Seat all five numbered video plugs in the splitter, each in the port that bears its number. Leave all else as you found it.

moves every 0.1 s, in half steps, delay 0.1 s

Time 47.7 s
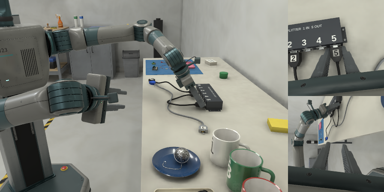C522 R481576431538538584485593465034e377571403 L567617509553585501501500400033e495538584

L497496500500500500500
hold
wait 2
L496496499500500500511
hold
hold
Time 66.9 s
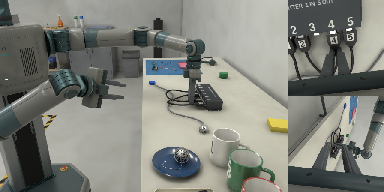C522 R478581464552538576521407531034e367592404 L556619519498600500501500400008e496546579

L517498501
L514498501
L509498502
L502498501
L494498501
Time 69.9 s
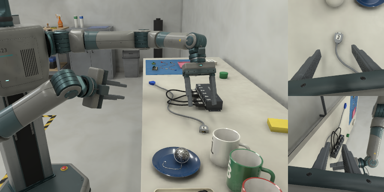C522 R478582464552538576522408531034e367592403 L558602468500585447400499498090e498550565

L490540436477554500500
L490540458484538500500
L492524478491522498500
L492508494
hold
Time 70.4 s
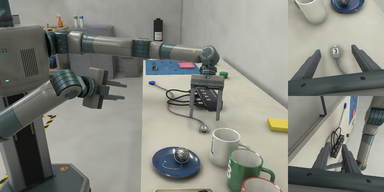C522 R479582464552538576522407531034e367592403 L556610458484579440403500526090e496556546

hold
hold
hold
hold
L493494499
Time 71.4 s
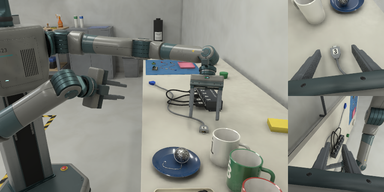C522 R478582464552538576522407531034e367592403 L556611457485579440403500524063e496556547

L491536472500490500466
L494536485
L495532496500498500500
L494524501
L496516502
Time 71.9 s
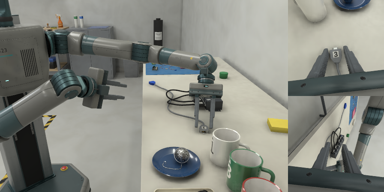C522 R478582464552538576522407531034e367592403 L556619454487579440402500521044e495561545

L496508502
hold
hold
L494496501500500500460
L494496501500500500460
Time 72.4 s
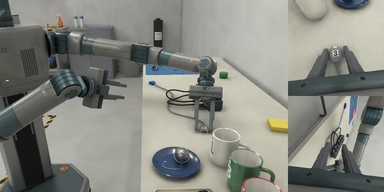C522 R478582464552538576522407531034e367592403 L556620454487579440402500521042e495561545

L496496499500500500460
L496496499500500500490
L494496501500500500490
L494496501500500500490
hold
hold
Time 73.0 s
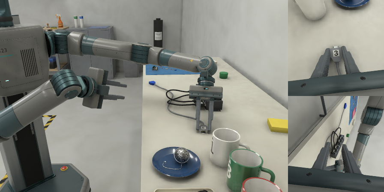C522 R478582464552538576522407531034e367592403 L556620454487579440402499521033e495561544

hold
hold
hold
hold
hold
L495496503
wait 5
R533510485500506500500 L485460506496506499500
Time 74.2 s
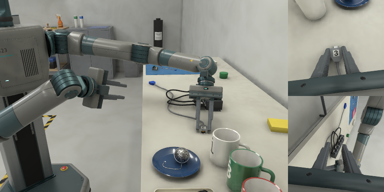C522 R478582464552538576522407531034e367592403 L556620454487579440402499521033e495561545

R571522470500512500500 L469424513489514501500
R604534464500516500500 L432410533478532505500
R620540466498518499500 L396426549469552513500
R624546477498518499500 L372444556461564520500
R618546491498516499500 L365456552460564524500
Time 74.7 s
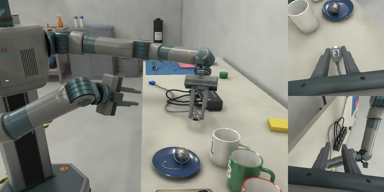C522 R501589458560538571525407529034e379589412 L540604461465566433412500547033e497562560

R595542507500514500500 L380468537470554522500
R567530519 L404474520479540516500
R536516516498506499500 L440482508488524511500
hold
L489496501
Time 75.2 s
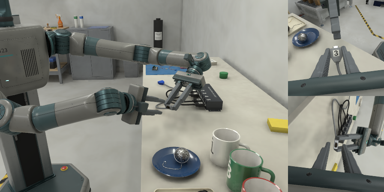C522 R516596460564538567526407527034e389585423 L522599466441550437427500569033e496567563

R497498500
R497498500
hold
hold
hold
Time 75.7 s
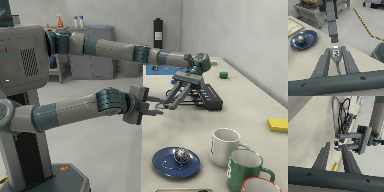C522 R516596460564538567526407527034e389585423 L522599466440550437428500569033e496567563

L496498499
hold
hold
L497498500
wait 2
R520512526
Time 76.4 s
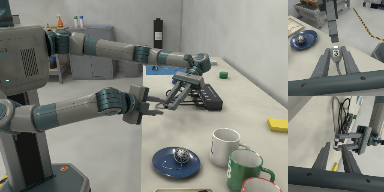C522 R516596460564538567526407527034e388585423 L522600466440550437428500569033e496567562

R542524550
R546524555
R531516538
R513506519
R502502507501502498466
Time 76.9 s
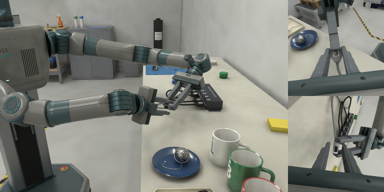C522 R524601468564538567526407527034e396582433 L522600466440550437428500569033e496567562

R497498503
hold
hold
L496496502500500500537
hold
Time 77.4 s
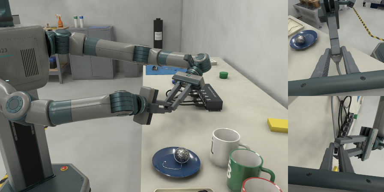C522 R524601469564537567526407527014e396583433 L522600466440550438428500570045e496567562

hold
hold
R496496502502502504500 L499496502
R496496502518512519500 L510488513
R496496502538522539500 L521480525503500497500
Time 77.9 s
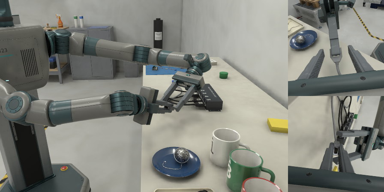C522 R524601469565538566528407525014e396583433 L522599466440550438428500569070e496567562

R496496499559534561500 L525478533513500487500
R494496501573542575500 L525482533523500478500
R494496501581548584500 L520488526532500470500
R494496501583550588500 L516496521535500467500
R494496501584550587500 L511502514536500465500
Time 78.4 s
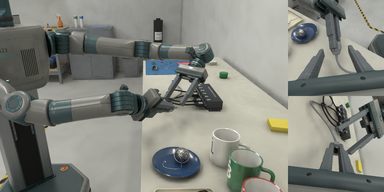C522 R524601469565538566573444460014e395582432 L529596473450569448428500569070e497557563

R496498502584548587500 L509506515536500465500
R496498502584550587500e508496509 L507510511535500467500
R497496500583550588500 L505512509531500468500
R496496502583550588500 L500520503525502476500
R494496501584550587500 L496526499517502483500
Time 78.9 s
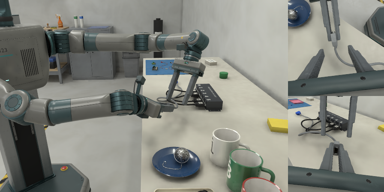C522 R525601469565538566556535425014e396581432 L531600475470590469428500570070e497550562

R494496501584550587500 L491528495510500490460
R496496499584550587500 L489526494505500497460
R497496500580546583500 L489522494501500498464
R496496499569540571500 L489518494
R494498501550530553500 L491512495500500500491
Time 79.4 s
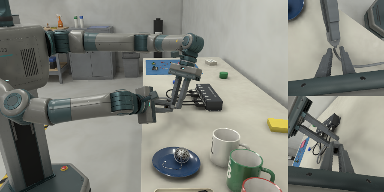C522 R525601469564538567488591460014e396580431 L530606474474593473428500570022e497552562

R494498501527516530500
hold
hold
L494498498
R497494500500502497500 L489496494
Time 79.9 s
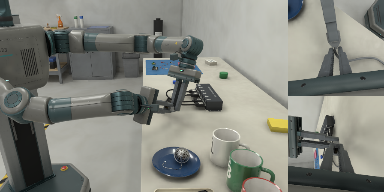C522 R524602469564539567473592473014e396579431 L529607474474593473428500570013e497552561

L488494493
hold
hold
hold
L494498498500500500486
hold
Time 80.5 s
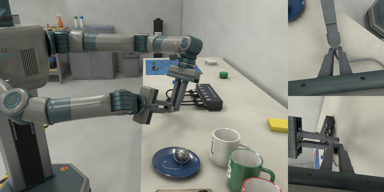C522 R524601468564538567473592473014e395580430 L529606473474593473428500570009e497552561

hold
hold
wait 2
R497496503500500497520
hold
hold
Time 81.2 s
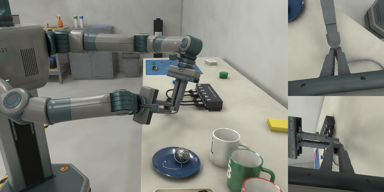C522 R524601469564538567473593473034e396580431 L528606473474593473428500570008e497552561

hold
R486490489
R464478465
R443466443e455516438 L498496509501492498500
R429458429500500500500e446514427 L502494530505476494500
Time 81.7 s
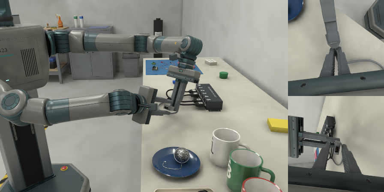C522 R521599465565538566474593473034e391582424 L528607473474593473428499569008e497552561

R426456427 L501492552510456490500
R424454428 L490490569514436489500
R423456430 L476490574518422491500
R426456427 L466490570518416494500
R427458428 L464490566520414498500
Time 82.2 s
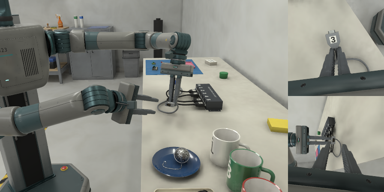C522 R505590449565538566473592473034e376583407 L527605486492597476405501532008e496549581

R433460433 L462490562520412501500
R443464443 L462492562520412504500
R454472455 L464490561517412504500
R467480471 L466492558515412507500
R481488485 L473494553514412509500
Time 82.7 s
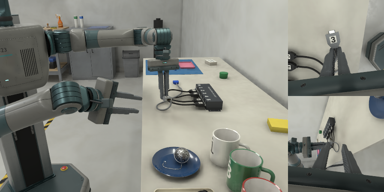C522 R491582435565538566474593473034e366581398 L518603501505599490409500458008e495547590

L481494549512412510500e498490506
L491494546510410510500
L501496547508410509500
R496496502 L515498551505410507500
L536502555502416504500
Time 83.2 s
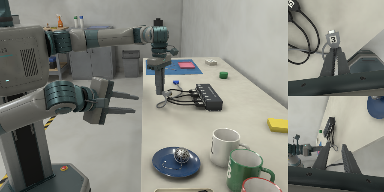C522 R490582434564538566474593473034e366581397 L517602511501600499452500412008e493545594

L557506559500424503500
L576514562502440501500
L586518559501462498500
L591526553501482498500
L594532546e503502484
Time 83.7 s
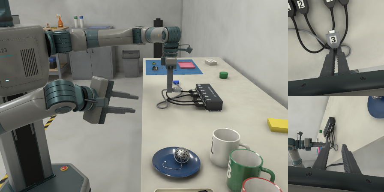C522 R490581434564538566474593473034e365581397 L533606524499600500499500400008e492547599

L589538533e509506474
L579542520
L559544509
L537542505
L520532501
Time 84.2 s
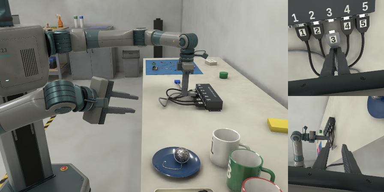C522 R490582434565538566474593473034e365581397 L551616530498600500500500400008e494550593

hold
R497498500
L502498501
hold
hold
hold
